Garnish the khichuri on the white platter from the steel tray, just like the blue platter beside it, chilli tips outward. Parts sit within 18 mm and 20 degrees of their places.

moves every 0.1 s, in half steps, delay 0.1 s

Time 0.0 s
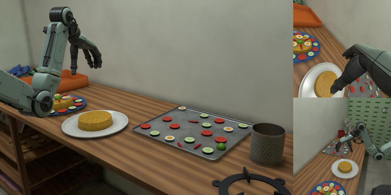C519 R428572562500600500543500590115t519487648i527625649m505626650r484626645e399584486

hold
B500500499
B500500495
B500500489
B500500483
B500500478
R502500499 B500500473
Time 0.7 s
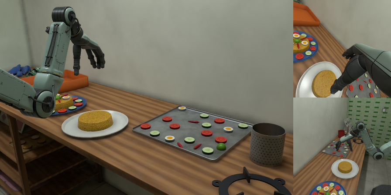C519 R433572560500600500546500589115t519487648i527625649m505626650r484626645e402584485

R502500499 B500500468
B500500463
B500500459
R501500499 B500500455
B500500451
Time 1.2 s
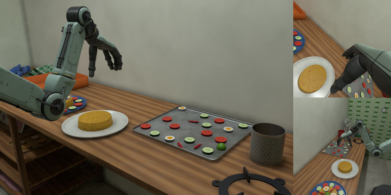C519 R451572550500600500556500583115t519487648i527625649m505626650r484626645e413584479

B500500447
B500500444
R501498498 B500500441
B500500438
B500500435
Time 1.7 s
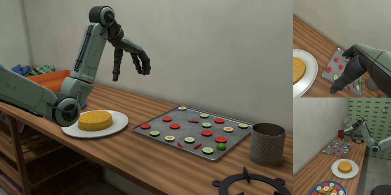C519 R483572526500600500573500568115t519487648i527625649m505626650r484626645e429584466

B500500434
B500500432
R500500500 B500500431
B500500431
B500500431
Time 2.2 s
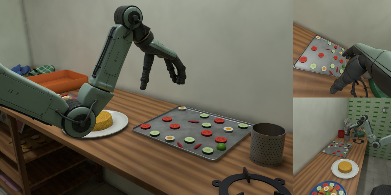C519 R512572490500600500588500548115t519487648i527625649m505626650r484626645e445584446

B500500431
B500500431
B500500433
B500500434
B500500436
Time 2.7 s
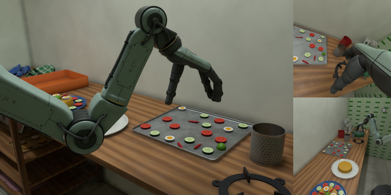C519 R532572447500600500597500523115t519487648i527625649m505626650r484626645e455584422

B500500438
B500500441
B500500444
B500500448
B500500451
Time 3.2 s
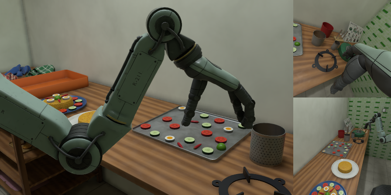C519 R539572406500600500600500499115t519487648i527625649m505626650r484626645e458584399

B500500455
R501500502 B500500459
B500500464
B500500469
B500500473
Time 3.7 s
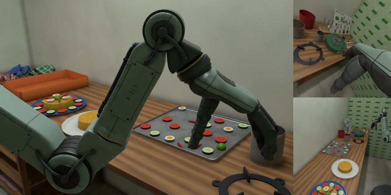C519 R538572376500600500599500483115t519487648i527625649m505626650r484626645e457584383

B500500478
R499500503 B500500484
B500500490
B500500495
R501500502 B502500501
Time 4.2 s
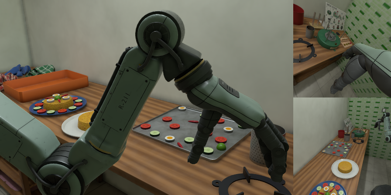C519 R536572363500600500597500475115t519487648i527625649m505626650r484626645e456585376

B507500511
B515500522
R503502503 B522501532
B528501541
R503502503 B533501548
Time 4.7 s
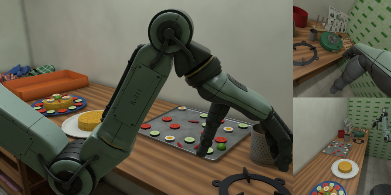C519 R543572372500600500598500481115t519487648i527625649m505626650r484626645e463585380

B538502553
R501500502 B541502559
B543502561
B543503562
B543503562
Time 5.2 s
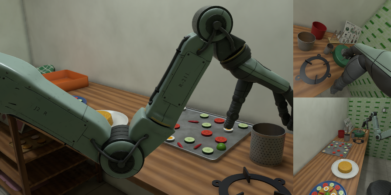C519 R565572408500600500600500502115t519487648i527625649m505626650r484626645e485585399

B541502557
B537502551
B533502548
B528501540
R498498500 B521501529
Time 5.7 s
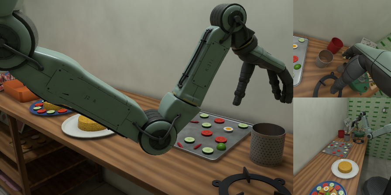C519 R579572449500600500597500523115t519487648i527625649m505626650r484626645e503584423

B514501521
R496496496 B507501511
R499496494 B502501505
B500501508
B500501518
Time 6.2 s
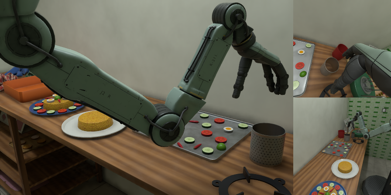C519 R582572462500600500595500530115t519487648i527625649m505626650r484626645e507584431

R500502502 B500501527
R499502506 B500501535
B500501542
R498498502 B500501548
B500501553
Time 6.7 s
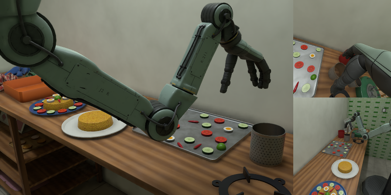C519 R574572480500600500592500540115t519487648i527625649m505626650r484626645e503584441

B499501558
B499501562
B500501564
B500501565
B500501565
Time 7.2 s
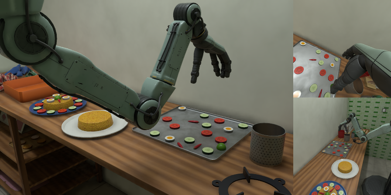C519 R551572513500600500580500560115t519487648i527625649m505626650r484626645e491584460

R500500500 B499501564
B499501562
B499501559
B500501555
B500501549
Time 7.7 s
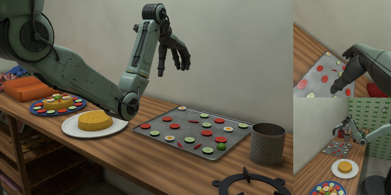C519 R523572540500600500565500576115t519487648i527625649m505626650r484626645e474584476

B499501542
R501500499 B499501535
B499501529
R501500499 B500501520
B500501511
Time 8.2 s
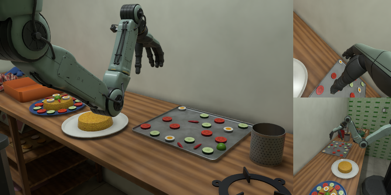C519 R496572557500600500551500586115t519487648i527625649m505626650r484626645e461584484

R504500499
hold
hold
hold
hold
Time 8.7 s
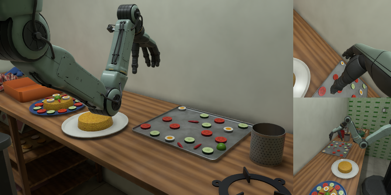C519 R493572558500600500549500587115t519487648i527625649m505626650r484626645e460584485

B500500500
E513494
E534484
E552475
E551476
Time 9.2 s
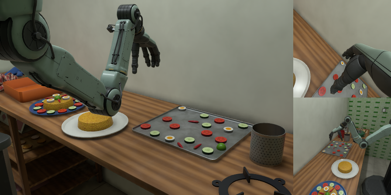C519 R493572558500600500549500587115t519487648i527625649m505626650r484626645e460584485

hold
hold
hold
hold
hold
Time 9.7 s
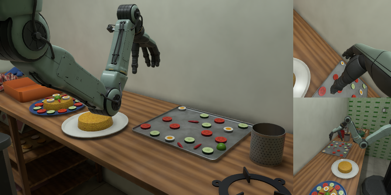C519 R493572558500600500549500587115t519487648i527625649m505626650r484626645e460584485

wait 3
Ri498500500m500485500r500494501
Ri495500500m500453488r500468498
Ri493500499m502433460r501430472
Rm503446443r502431442
Rm503474454r505461442
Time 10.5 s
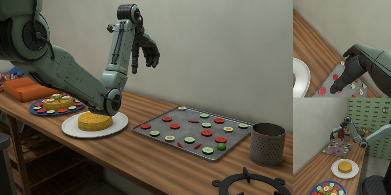C519 R493572558500600500549500587089t519487648i521625649m506566625r480571632e460584485

Rr503490465
Rm500499493r500498489
Rr500499494
hold
R502500499500502500500t500502501i499491502r500501497
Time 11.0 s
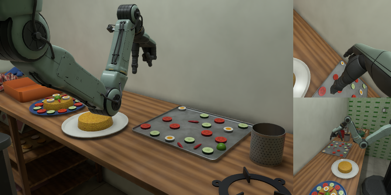C519 R493572558500600500549500587083t520487647i520625648m508553590r487547583e460584485

R508504498500506500500t500506501i500488502
R517510494500510500500t500509501i500486501
R530518489500516500500t500511501i500488500
R546524485500522500500t500509501i500489500
R562534481500522500500t500506499i500490495
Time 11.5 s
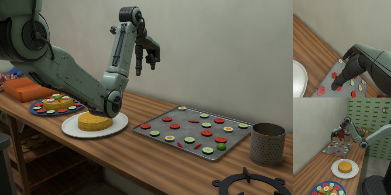C519 R499575557500600500558500582063t520498650i520608650m508553589r487548580e461586484

R572542478500520500500t499505498i500489489
R582546476500522500500t499507499i501490484
R587546473499522498500t500509499i502493487
R587548473499522498500t501509496i502497492
R587550473501522497500t501511488i501498496
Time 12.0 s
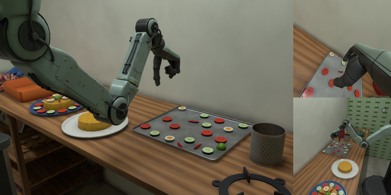C519 R520587550499600499573501568044t519509648i521591633m508553589r487548580e466589477

R587550473502522499500t502511482
R587550473502522499500t501510488i500498499
R588550475501522497500t499502503i500496499m500500499r500500498
R586550476499520498500t499498503i500499500m500500501r500500499
R580550477499520498500t500500498m500500501
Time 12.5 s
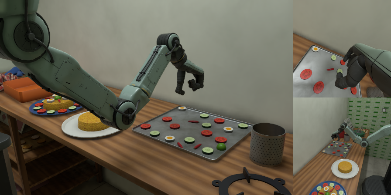C519 R545601543499600500586501551029t521522637i522587630m508553589r487548579e473590470

R572546478501522497500t500503495i500498500m500500499
R558542481501522497500t501500495i500501500m500500499r500500501
R541534488501520497500t501500496i500502500m500499500
R520526494501516497500t501500497i500502500m500500501
R506516499501512497500t501501498
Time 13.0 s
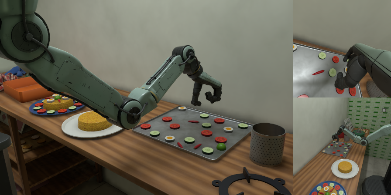C519 R561612538499600500594501534029t522522630i522589630m508552589r487548580e478588468

R500508500t500501499
R500502500500502500500
hold
hold
R498500501
R498512501e498514501
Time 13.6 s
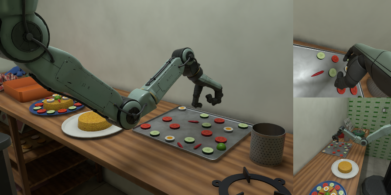C519 R561614538500600500595500530028t522524629i522589630m508553590r487548580e477589468

R500530500e500532500
R500544500e500544500
R501548502e499546498
R500548500e499544498
R500540500e500542500
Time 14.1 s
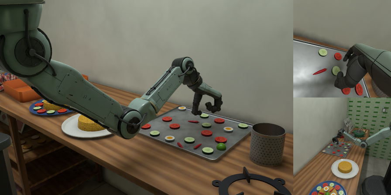C519 R561625538500600500595500530028t522524629i522589630m508553590r487548580e477597468

R500524500e501532502
R500508500
hold
hold
hold
